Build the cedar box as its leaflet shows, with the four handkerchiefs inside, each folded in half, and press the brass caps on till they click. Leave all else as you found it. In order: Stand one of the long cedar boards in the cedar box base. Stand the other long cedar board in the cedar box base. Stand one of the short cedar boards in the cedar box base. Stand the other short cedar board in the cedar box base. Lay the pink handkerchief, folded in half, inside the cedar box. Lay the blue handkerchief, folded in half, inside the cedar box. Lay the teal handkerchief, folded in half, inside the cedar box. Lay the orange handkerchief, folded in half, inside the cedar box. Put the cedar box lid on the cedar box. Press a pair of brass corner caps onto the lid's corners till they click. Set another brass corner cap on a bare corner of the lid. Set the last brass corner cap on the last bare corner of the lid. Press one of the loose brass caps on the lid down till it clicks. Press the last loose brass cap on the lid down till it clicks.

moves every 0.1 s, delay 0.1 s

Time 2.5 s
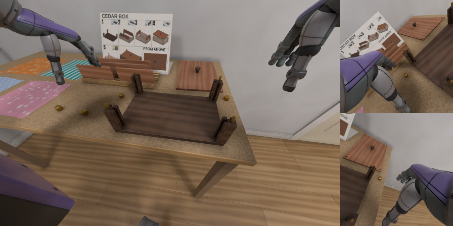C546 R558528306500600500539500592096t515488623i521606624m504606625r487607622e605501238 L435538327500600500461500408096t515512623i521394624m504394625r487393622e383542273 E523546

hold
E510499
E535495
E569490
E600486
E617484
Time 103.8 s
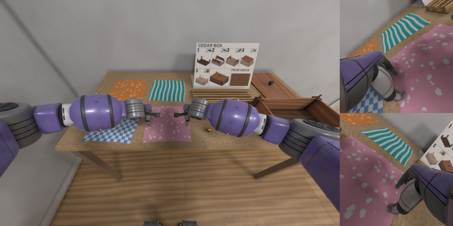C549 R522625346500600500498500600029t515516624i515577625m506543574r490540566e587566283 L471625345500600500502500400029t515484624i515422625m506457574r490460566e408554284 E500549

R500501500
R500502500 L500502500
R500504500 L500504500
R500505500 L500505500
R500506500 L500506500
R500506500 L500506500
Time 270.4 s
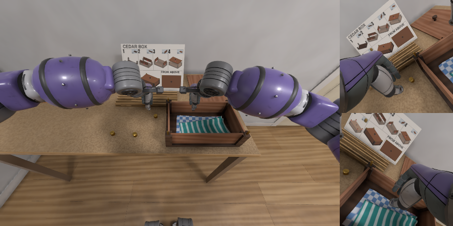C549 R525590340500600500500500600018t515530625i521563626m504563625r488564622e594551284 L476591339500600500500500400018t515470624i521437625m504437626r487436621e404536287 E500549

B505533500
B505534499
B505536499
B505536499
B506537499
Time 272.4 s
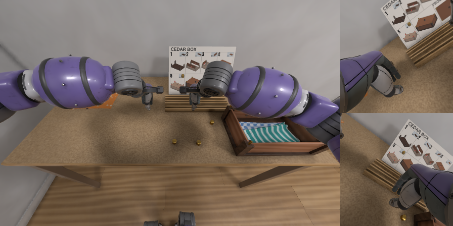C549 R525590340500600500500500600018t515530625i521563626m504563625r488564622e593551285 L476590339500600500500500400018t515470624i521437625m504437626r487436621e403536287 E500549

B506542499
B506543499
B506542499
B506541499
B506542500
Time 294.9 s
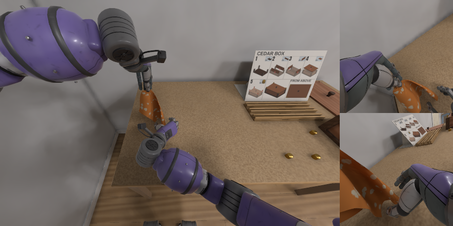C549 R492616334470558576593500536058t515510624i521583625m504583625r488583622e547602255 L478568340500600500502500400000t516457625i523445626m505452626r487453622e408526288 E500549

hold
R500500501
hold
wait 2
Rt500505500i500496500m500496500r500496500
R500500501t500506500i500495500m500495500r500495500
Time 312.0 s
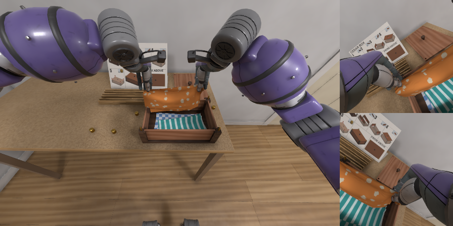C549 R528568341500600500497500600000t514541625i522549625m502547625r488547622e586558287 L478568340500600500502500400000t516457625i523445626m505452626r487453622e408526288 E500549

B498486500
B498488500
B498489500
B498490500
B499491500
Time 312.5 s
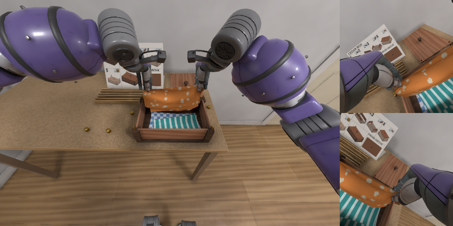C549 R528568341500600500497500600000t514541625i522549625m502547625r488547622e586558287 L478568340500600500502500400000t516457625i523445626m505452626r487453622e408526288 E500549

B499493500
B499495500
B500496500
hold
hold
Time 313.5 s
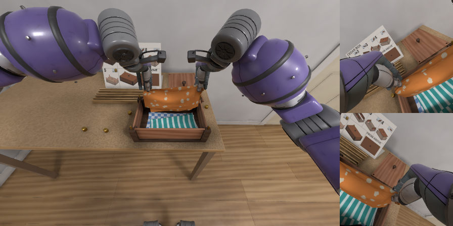C549 R528568341500600500497500600000t514541625i522549625m502547625r488547622e586558287 L478568340500600500502500400000t516457625i523445626m505452626r487453622e408526288 E500549

hold
hold
hold
hold
hold
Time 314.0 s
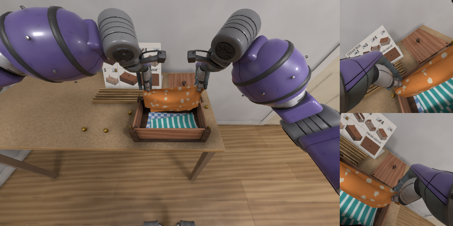C549 R528568341500600500497500600000t514541625i522549625m502547625r488547622e586558287 L478568340500600500502500400000t516457625i523445626m505452626r487453622e408526288 E500549

hold
hold
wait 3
R500502497 L500502498
R501504494 L501504495
R502506491500501500500e508499496 L502506492500501500500
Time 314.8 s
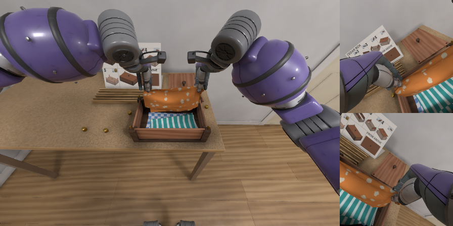C549 R528569340500600500497500600000t514541625i522549625m502547625r488547622e587559287 L478568339500600500502500400000t516457625i523445626m505452626r487453622e408526288 E500549

R502507489500502500500e512495495 L502508489
R502510485e511499493 L502511487500502500500
R503512482500502500500e509505491 L503513485
R503514481e508508490 L503515484499502500500
R502514483499502500500 L503515485499502500500
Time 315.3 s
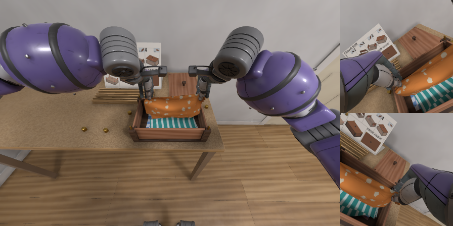C549 R529574332500600501500499600000t514541625i522549625m502547625r488547622e592560282 L480574332500600500499500400000t516457625i523445626m505452626r487453622e406529287 E500549

R502516485 L502517487
R502518487500501500500 L502518490500501500500
R501520491500501500500 L501519493
R501521494 L500521495
R500520496 L500519497
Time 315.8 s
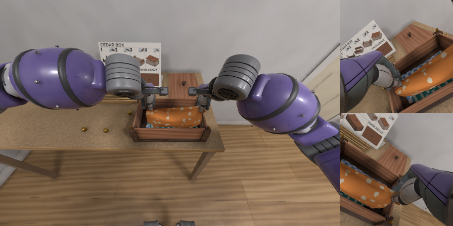C549 R530584326500600500503500600000t514541625i522549625m502547625r488547622e595565277 L481584327500600500498500400000t516457625i523445626m505452626r487453622e405534286 E500549

R500517498 L500515497
R500512499 L500512498e501502500
R500508499 L500508499e500501500
R500504499
L500501500
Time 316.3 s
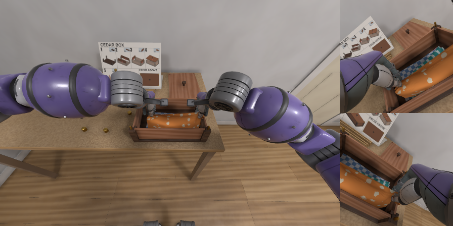C549 R530590325500600500503500600000t514541625i522549625m502547625r488547622e596567275 L481590326500600500498500400000t516457625i523445626m505452626r487453622e405537286 E500549

R500500500
hold
hold
R500503501 L500503501
R500505503 L500506503
R500508505 L500509505
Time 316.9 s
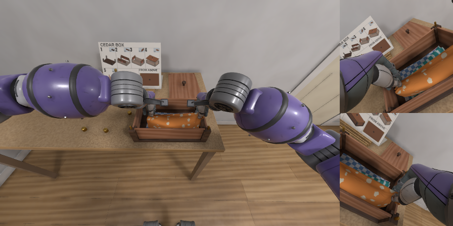C549 R530591325500600500503500600000t514541625i522549625m502547625r488547622e596568274 L481590326500600500498500400000t516457625i523445626m505452626r487453622e405537286 E500549

R500510507 L500510507
R501511508501500500500 L501511508501500500500
R501511509502500500500 L501511508502500500500
R501510509502500500500 L500510509502500500500
R500509509502500500500 L500509510502500500500
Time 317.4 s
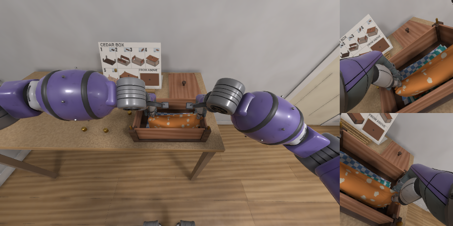C549 R530596329500600501503499600000t514541625i522549625m502547625r488547622e596570273 L481596330500600501498501400000t516457625i523445626m505452626r487453622e407540286 E500549

R500509510503500500500 L500509510502500500500
R500509510 L500509509503500500500
R500510509502500500500 L500510509
R500510509502500500500 L500510509502500500500
R501510509503500500500e500500498 L501510509503500500500
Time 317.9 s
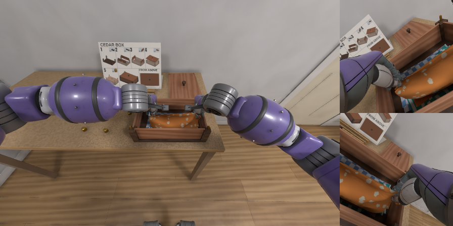C549 R530601334500600505503495600000t514541625i522549625m502547625r488547622e595572272 L481601335500600505498505400000t516457625i523445626m505452626r487453622e408544287 E500549

R501510509 L501510509
R501510509502500500500 L500510509502500500500
R500511508502500500500 L500510509502501500500
R500510508503500500500 L500510508503500500500
R500510508 L500511508e502503501
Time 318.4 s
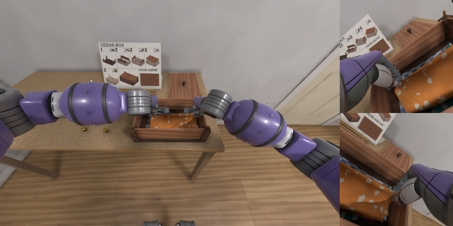C549 R531607339500600509503491600000t514541625i522549625m502547625r488547622e594573272 L481606341500600509497509400000t516457625i523445626m505452626r487453622e410547287 E500549

R501510509502500500500 L500511509502500499500
R501510509503500500500 L501509509503500499500
R500511509t504529487i496482492m503492496 L500510509502500500500
R500510509502500500500t503521491i497487494m502494497 L500510509502500500500
R501510509502500500500t502517493i497489495m501495497 L500511509502500500500
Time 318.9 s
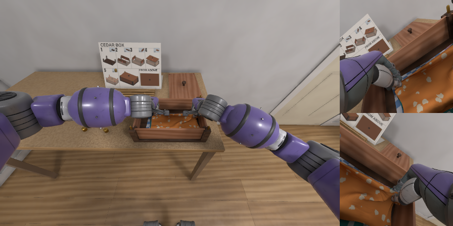C549 R531612344500599513503487599000t515540625i523549625m506548626r488547622e593575271 L481612346500599513497513401000t516457625i523445626m505452626r487453622e412550288 E500549

R501510509502500500500t501517494i496490496m499494497 L501510509502500500500
R501511509502500500500t502519493 L501510509502500500500
R501511509t503521491i497486494m500493496 L500511509502500500500
R502512508501500500500t503524490i497485493m501492496 L500511508
R502511508t504527488i498483492 L501510508501500500500
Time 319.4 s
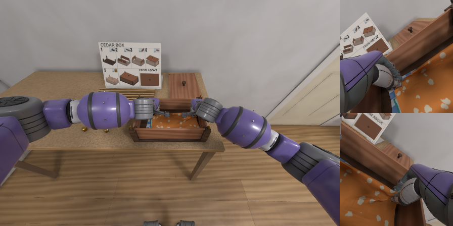C549 R530617349501599516502484599000t514540625i521550625m503548626r488546622e591577271 L481618350500599516498516401000t516457625i523445626m505452626r487453622e414553288 E500549

R502510507501500500500t505530486i498481491m501491495 L501508506501500500500
R503507505t504533484i496480490m500489494 L500506505
R502504503 L500503503
R502501501500501501500
hold
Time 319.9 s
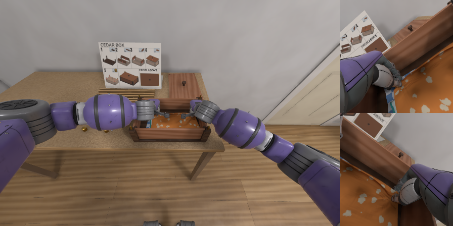C549 R530621352501598517502483598000t514540625i521550626m503548626r488546622e589578271 L481621353500599517498517402000t516457625i523445626m505452626r487453622e415555288 E500549

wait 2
Rt505529486i498482491m502492495r499502500 Lt502470486i497515493m500508495r500498500
Rt503514494i499494497m501501498r499510502 Lt501487494i497506497m499499498r500492500
Rt502497499i500509501m501509499r499512501 Lt499506498i498496499m500490499r499483502
R503500501t501489500i500513501m500510499r499512500 Lt499514500i499493500m500489500r500489500
Rt501487500i500515500m500513500r500508499 Lt499516500i500493500m500486501r500493499
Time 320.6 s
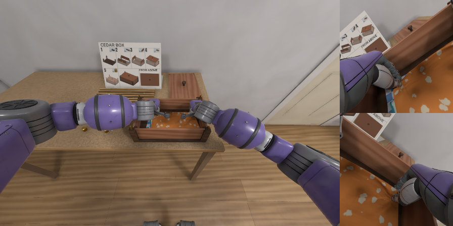C549 R530621351501598517502483598000t514540623i521555626m504554625r488555622e589578271 L481621353500599517498517402000t516457624i521443625m504446624r487441623e415555288 E500549

Rt500491501i500507499m500509501r500507499 Lt500510501m500492501r501497499
Rt500497500i500501499m500504500r500508499 Lt500503500i500499500
Rr500508500 Lr500498500
Rt500501500m500499500r500507500
Lm500501500
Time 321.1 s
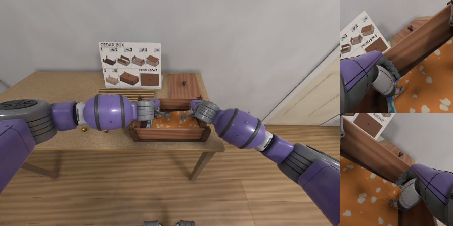C549 R530621352501598517502483598019t515530624i521564625m504563625r488566621e589578271 L481621353500599517498517402018t515470624i521437625m504436625r488437622e415555288 E500549

Rt500503500i500499500r499497501
Rt501507498i500496499r499491501
Rm500499499
Rt500503500i500498500m500499500
R502498500t500499501r500497500 L500498500
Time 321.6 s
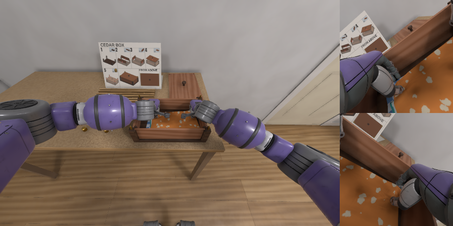C549 R531621352501598517502483598010t516536623i521560624m504562625r488560622e589578271 L481621353500599517498517402018t515470624i521437625m504437625r487436622e415555288 E500549

R502493499i500501500 L500493499e499493502
R502486499m500499500r500497500 L500486499
R502478498t499495501i500503501m500501501r499503500e506491504 L501480498
R501475496m500501500r499508500e506489505 L500476496
R501473494498501500500r499509500 L500474494498500500500
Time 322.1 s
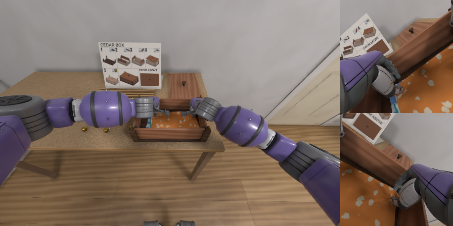C549 R531615351501598517502483598015t515533624i521562625m504562626r488559622e591575273 L481614352500598517498517402018t515470624i521437625m504437625r487436622e413550289 E500549

R501473493496500500500t500499500r499506499 L500475493496500500500
R500475492495500501500 L500477492495500500500
R499475491496500501500r500499500 L500475491496500501500
R499476491496500500500r501498501 L500476490496500501500e496483501
R500475491495500500500 L500475491495500500500
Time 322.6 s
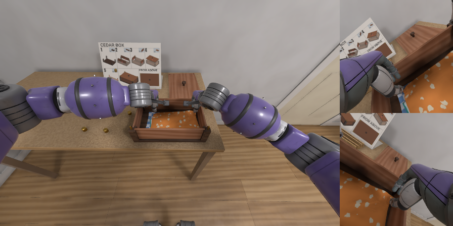C549 R531600346500599510502490599017t515531624i521563626m504563625r487565622e592570276 L481600347500599510498510401018t515470624i521437625m504437625r487436622e411542289 E500549

R500477491495500500500 L499476491495500500500
R500476490496500500500r500499500 L500476491495500500500
R499475490496500500500 L500476491496500500500
R499477491496500500500 L500477491496500500500
R500482494496500500500e500489508 L500482493497500500500
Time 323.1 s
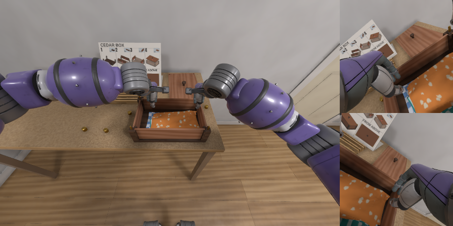C549 R530588341500600503503497600017t515531624i521563626m504563625r488564622e592565280 L481588342500600503498503400018t515470624i521437625m504437625r487436622e409535289 E500549

R500489496 L500489496497500500500e500490501
R500495498 L500495498
hold
L500500500
hold
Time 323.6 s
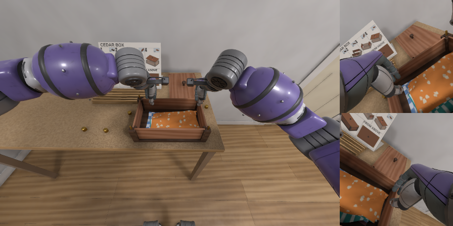C549 R531584339500600501502499600017t515531624i521563626m504563625r488564622e592563281 L481584341500600500498500400018t515470624i521437625m504437625r487436622e409532289 E500549

hold
hold
R500500500 L500500501
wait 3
L499500500 B502500500
B512502499
B527504497
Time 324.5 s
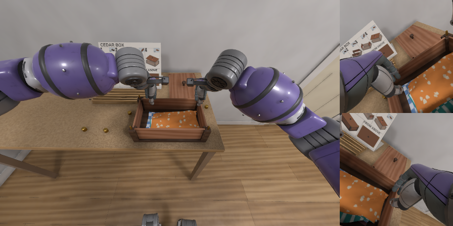C549 R530584340500600501502499600017t515531624i521563626m504563625r488564622e592563282 L481584341500600500498500400018t515470624i521437625m504437625r487436622e409533291 E500549

R499502504499500500500 B541506495
B552507494
B557508494
B556508494
B551507494
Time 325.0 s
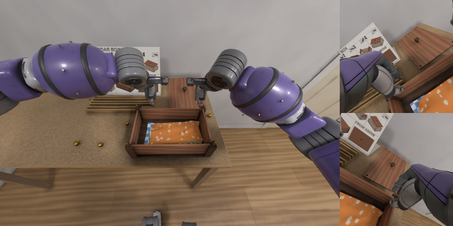C549 R530584339500600500502500600017t515531624i521563626m504563625r488564622e592563283 L481584341500600500498500400018t515470624i521437625m504437625r487436622e409532292 E500549

B541505495
B527503497
B511502499
hold
hold
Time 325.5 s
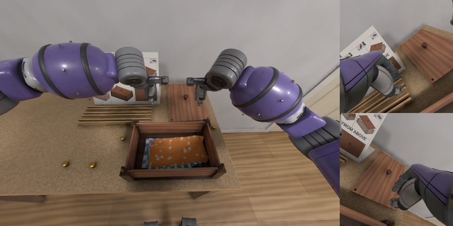C549 R530584339500600500502500600017t515531624i521563626m504563625r488564622e592563280 L481584341500600499498499400018t515470624i521437625m504437625r487436622e409532288 E500549

hold
hold
hold
hold
hold
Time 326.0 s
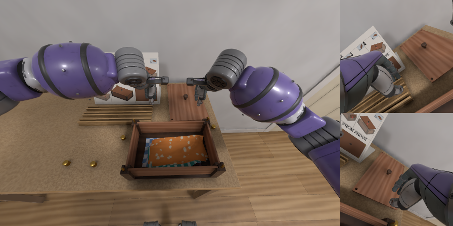C549 R530584339500600500502500600017t515531624i521563626m504563625r488564622e592563281 L481584341500600500498500400018t515470624i521437625m504437625r487436622e409532289 E500549

R500501504t500494500i500505499m500506500r500505500 L497500498500501500500
R499502508t500489500i500511499m500511500r500510500 L493499497500503500500
R498503513t500484500i500515500m500514500r500515500 L488499494500505500500
R498504517i500512500m500512500r500511500 L485498492500506500500
R498505521500501500500r500507500 L481498490500507500500
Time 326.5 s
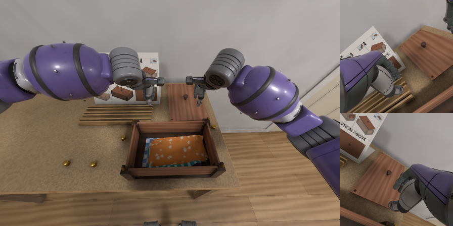C549 R530585345500600500502500600046t515516624i521578625m504577625r488578622e590563283 L476583338500600500491500400018t515470624i521437625m504437625r487436622e404532285 E500549

R498506525 L477497488500509500500
R497507531 L472497486500511500500
R496508534501501500500 L469497484500512500500
R496508535 L467497484500512500500
R497508536501501500500 L468497483499512500500
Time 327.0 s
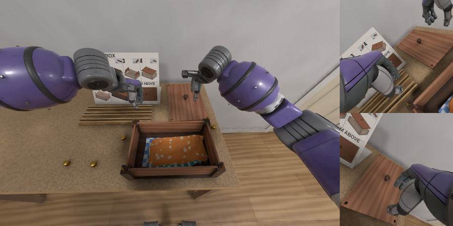C549 R528589361500600500504500600052t515514624i521580625m504580625r488580622e581562288 L461582331500600501472500404018t515470624i521437625m504437625r487436622e389532269 E500549

R497510535 L469497483499512500500
R497513534500501500500 L468497483500513500500
R497516533e479494511 L469499482500515500500
R497519531e478494510 L471501481500516500500
R498522528 L474503480500516500500
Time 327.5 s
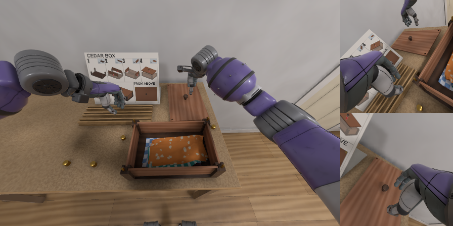C549 R526596379500600499505501600052t515514624i521580625m504580625r488581622e569559294 L445580321500600501448501415018t515470624i521437625m504437625r487436622e378531248 E500549

R497525526 L475505480499517500500
R498529525 L476506479499517500500
R498530523 L477505480500517500500
R498529516 L480505482500516500500
R499527510 L483505484500514500500
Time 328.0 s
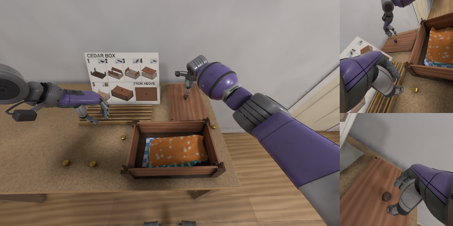C549 R525610390500600499505501600052t515514624i521580625m504580625r488581622e554558298 L434583311500600501427501432018t515470624i521437625m504437625r487436622e375531233 E500549

R500523505 L486504487500512501500
R500520502 L488503489500510501500
R500515501 L491503492499507500500
R500511500 L493502494499504500500
R500506500 L496501497
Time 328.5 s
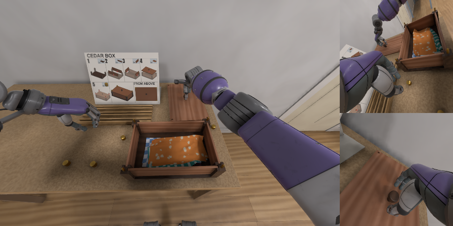C549 R525620392500600499505501600052t515514624i521580625m504580625r488581622e547558298 L427585305500600500416500446018t515470624i521437625m504437625r487436622e374530228 E500549

L499500499500501500500
hold
hold
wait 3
L501501499
hold
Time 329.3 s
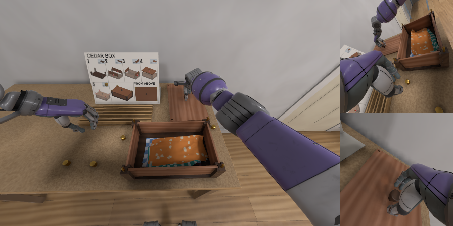C549 R525621392500600500505500600052t515514624i521580625m504580625r488581622e547558298 L427585305500600500415500447018t515470624i521437625m504437625r487436622e374530228 E500549

L500500500
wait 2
Rt500506500i500495500m500495500r500495500
hold
Ri500495500m500495500r500495500
Rt500504500i500496500m500495500r500494500
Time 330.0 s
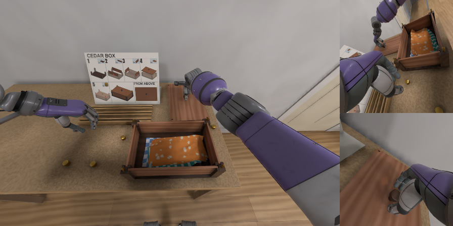C549 R525621392500600500505500600043t515518624i521576625m504576625r488576622e547558298 L427585304500600500415500447018t515470624i521437625m504437625r487436622e374530228 E500549

Rt500504500i500496500m500495500r500494500
Rt500504500i500496500m500495500r500494500
Rt500504500i500496500m500495500r500494500
Rt500504500i500496500m500495500r500494500
Rt500504500i500496500m500495500r500494500
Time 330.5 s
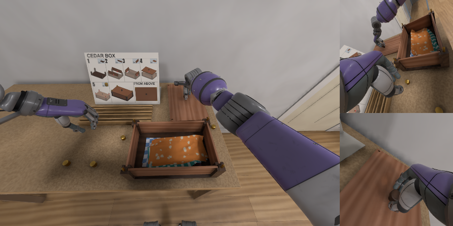C549 R525621392500600500505500600030t515524624i521569625m504568625r488567622e547558298 L427585304500600500415500447018t515470624i521437625m504437625r487436622e374530228 E500549

Rt500504500i500496500m500495500r500494500
Rt500505500i500496500m501500500r500494500
Rt500501500i499500500m500499500r500499499
Rt501509498i500496499m500497499
Rt501517495i500491498m500494498
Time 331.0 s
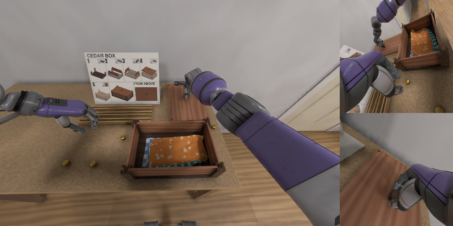C549 R525621392500600500505500600023t515528624i521566625m504566626r488561621e547558298 L427585304500600500415500447018t515470624i521437625m504437625r487436622e374530228 E500549

Rt501516496
Rt501516496i499491498m500493498r500498500
Ri499491497
Rt501516495
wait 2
R500498500
R500496500
R500494500t501517495i499490497
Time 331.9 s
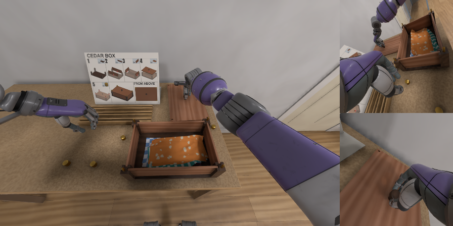C549 R525621392500600500505500600022t515529624i521566625m503565626r488559621e547559297 L427585304500600500415500447018t515470624i521437625m504437625r487436622e374530227 E500549

R500491500t501519494i499489497m501493497
R500488500t502521493i499487496m501492497
R500487501t502522492
R500486501
R499485500t501521493
